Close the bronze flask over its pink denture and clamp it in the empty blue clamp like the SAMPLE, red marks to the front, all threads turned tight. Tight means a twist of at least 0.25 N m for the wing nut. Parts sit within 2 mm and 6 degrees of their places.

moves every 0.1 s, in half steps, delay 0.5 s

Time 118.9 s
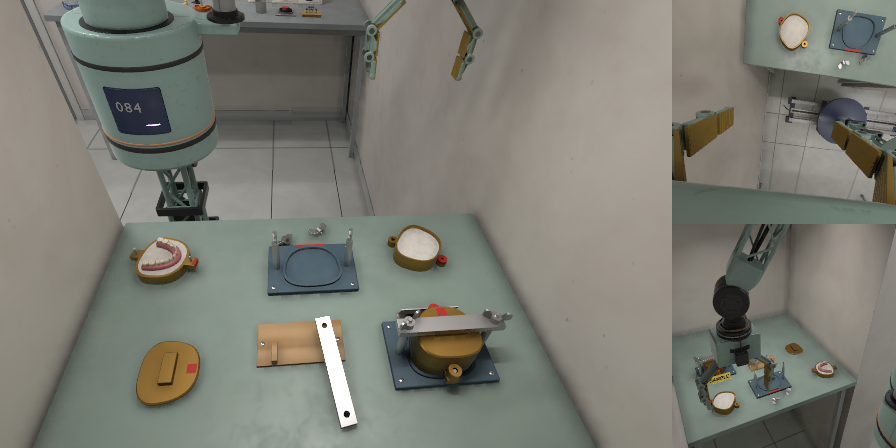C544 R543584450500600500401500489176e480400463

hold
R496500481
R491500453500502500500
R485498422500504500500
R479498399500506500500
R475496388500508500500
R469496384500508500500
R460492389498506500500
R452490392496506502500
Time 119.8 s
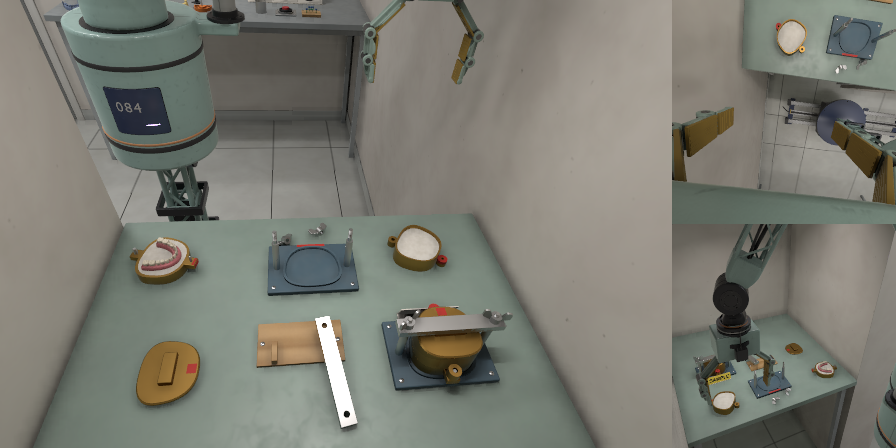C544 R541584441500600500400500491176e478400458

R444488395496506502500
R439486398496506502500
R433484402496506502500
R426484407496508502500
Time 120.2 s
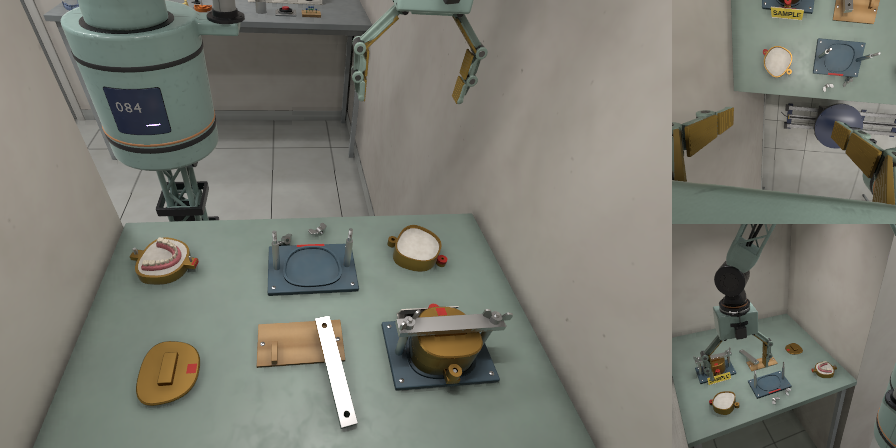C544 R534583417501600502400501496176e473400442

R419484412496508504500
R415482418496506504500
R410482425496506504500
R405482429498506504500
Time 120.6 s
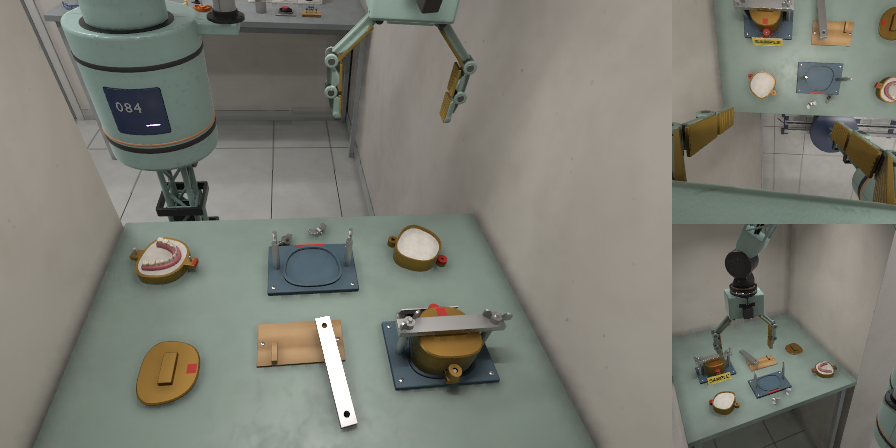C544 R521580395501600502400501500176e463398430

R401482436498506504500
R398482444498506504500
R395482454498506504500
R396482460498506504500
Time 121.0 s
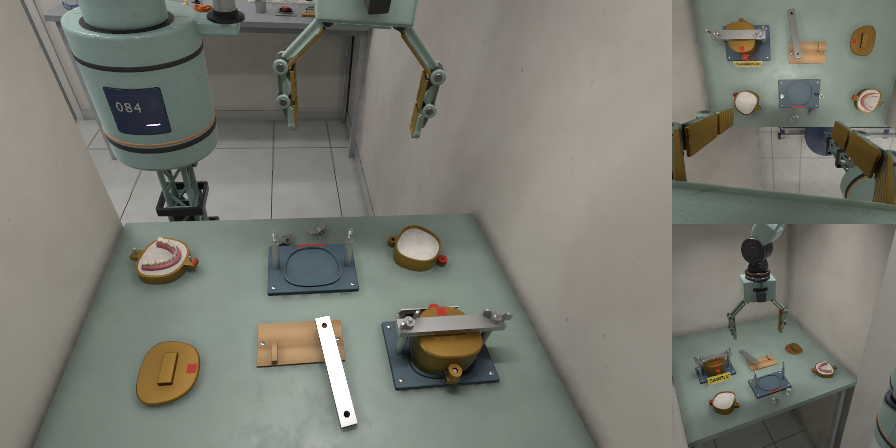C544 R503576377501600501400501505176e451395421

R409486469497506506500
R428490478497506506500
R453492487
R473496493
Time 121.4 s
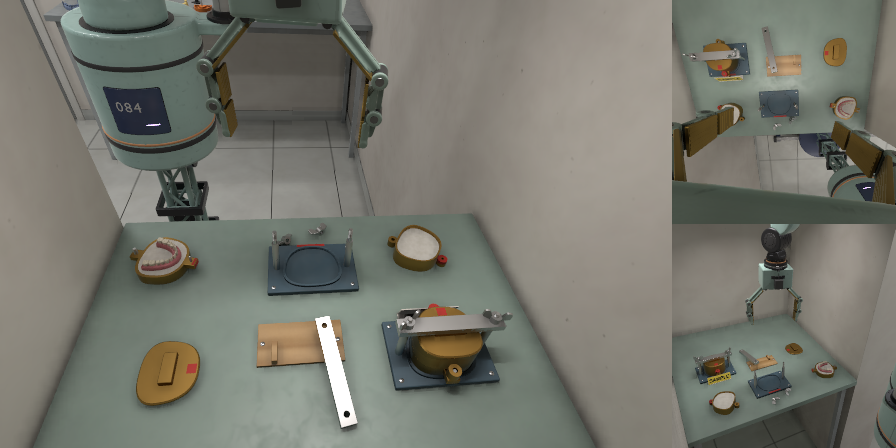C544 R481572364502600501401502510176e436391416

R490500499
R498500500
hold
hold
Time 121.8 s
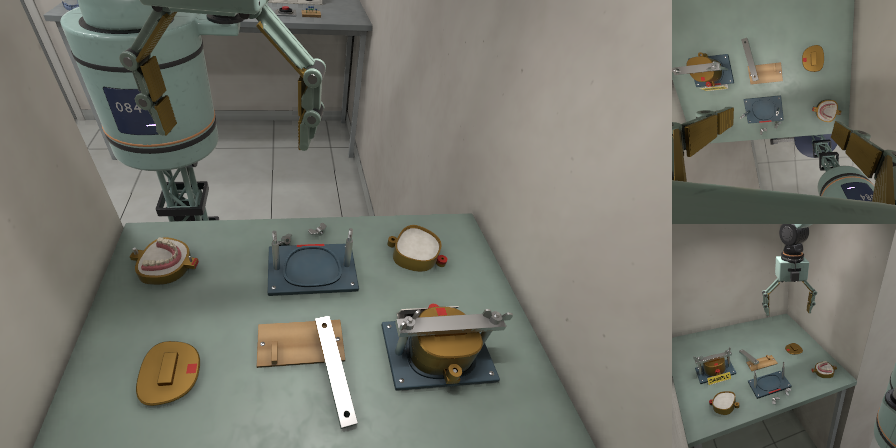C544 R464570359502600501401502514176e426388415

hold
B500504506
B500513521
B500523539
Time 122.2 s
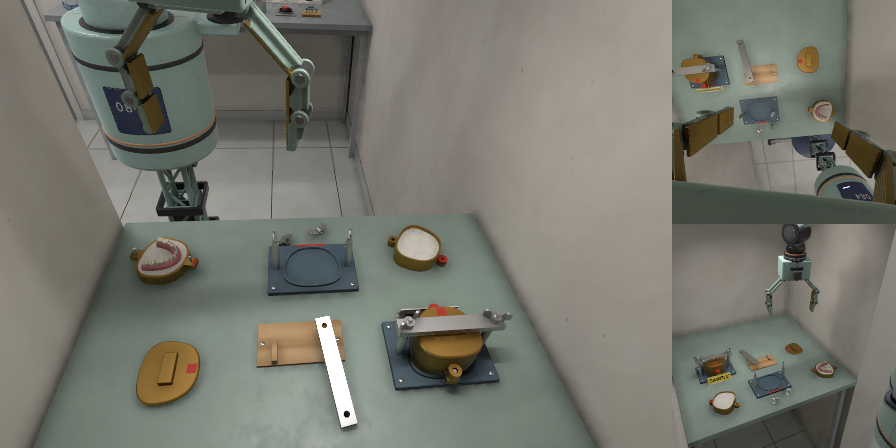C544 R463569359500600500401500514176e426388415

B501531552
B502533555
B503529548
B503520534
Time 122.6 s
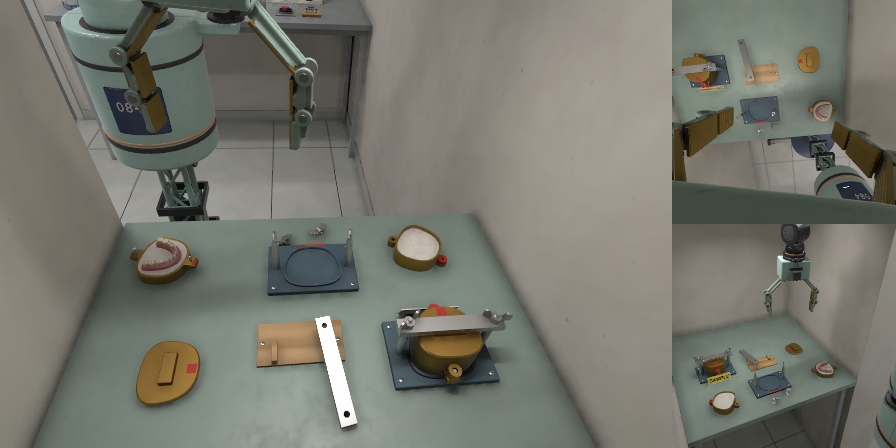C544 R471569362501600500400501510176e430388417

B501509515
hold
hold
hold
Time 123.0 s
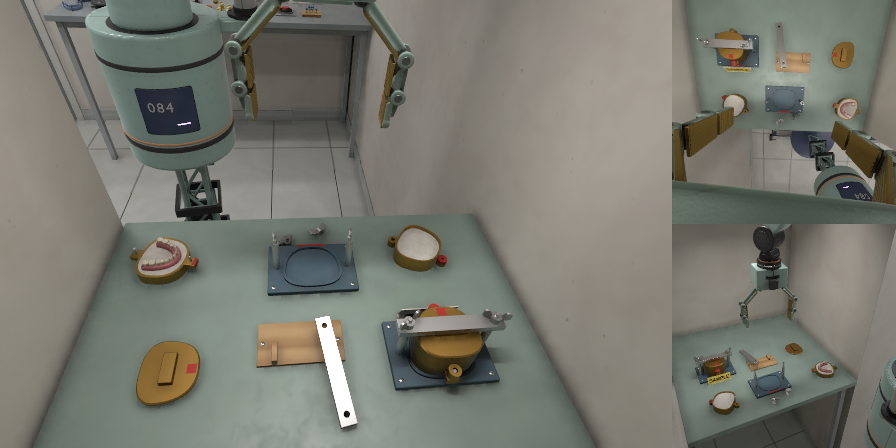C544 R501569377499600500400499496176e455388426

hold
hold
hold
R500502500
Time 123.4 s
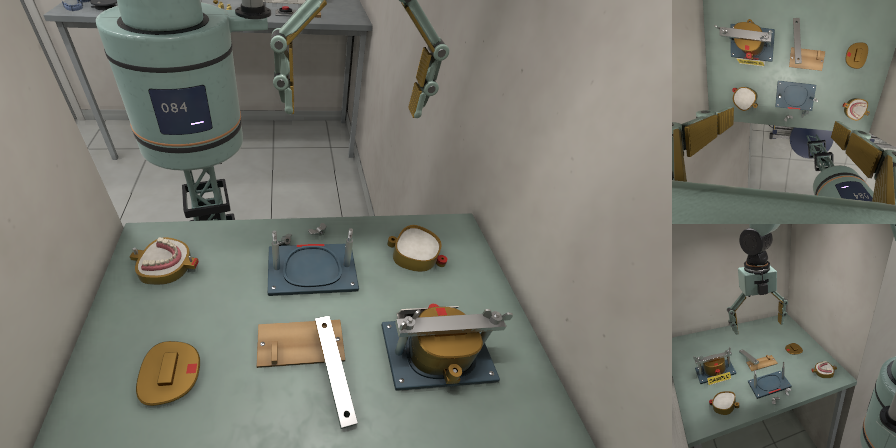C544 R506569380499600500400499493176e459388428

R500510500e500510500
R500522500e500522500
R500532500e499532502
R500540500e500540500
R500548500e503544497
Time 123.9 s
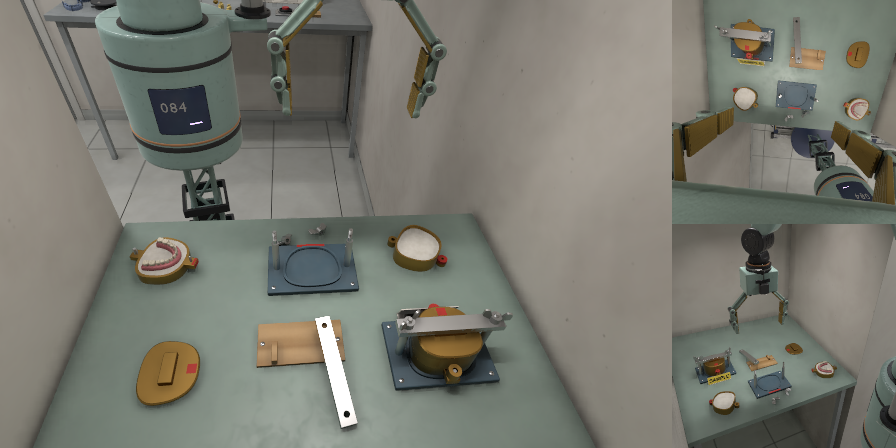C544 R506569380500600500400500493176e458388428

R500550500e506544496
R500544500e503542499
R500542500e502542501
R500540500e499540502
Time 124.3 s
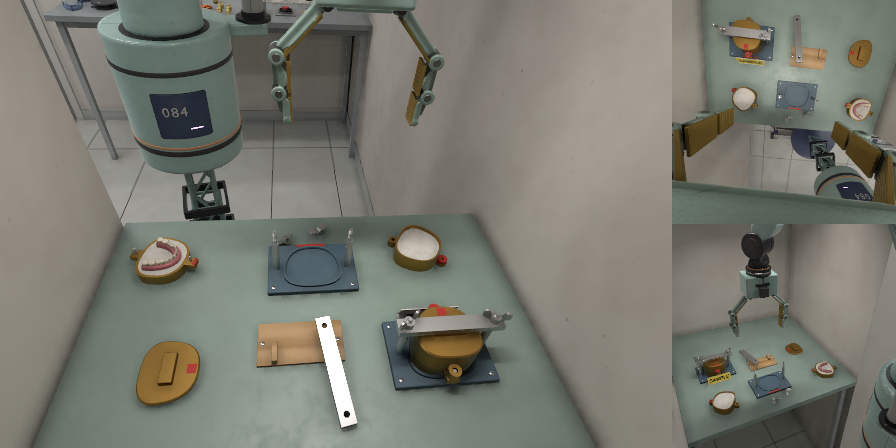C544 R506576380500600500400500493176e459395428

R500540500e499540502
R500540500e500540500
R500540500e500540500
R500542500e500540500
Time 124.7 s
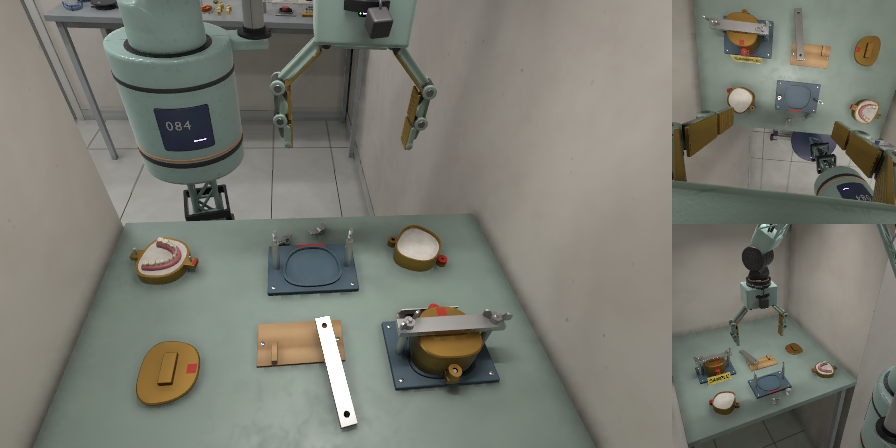C544 R506585380500600500400500493176e459404427

R500538500e499540502
R500538500e499540502
R500540500e499540502
R500540500e499542502
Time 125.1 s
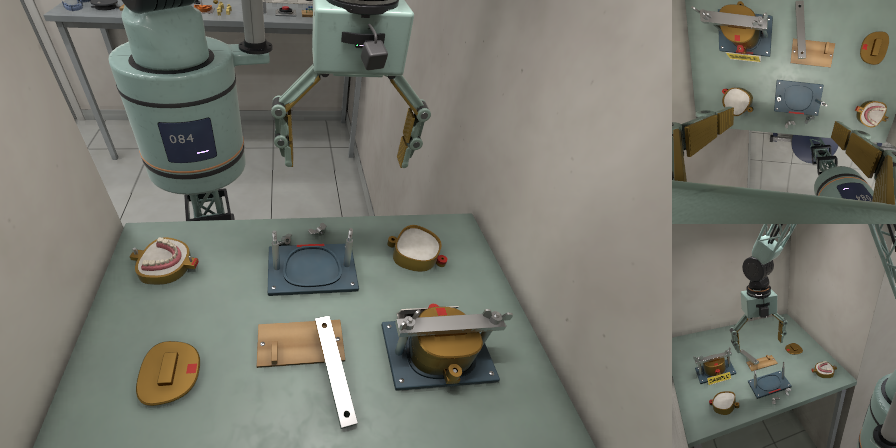C544 R506594380500600500400500493176e459413427

R500542500e499542502
R500544500e500542500
R500544500e502542501
R500540500e500540500
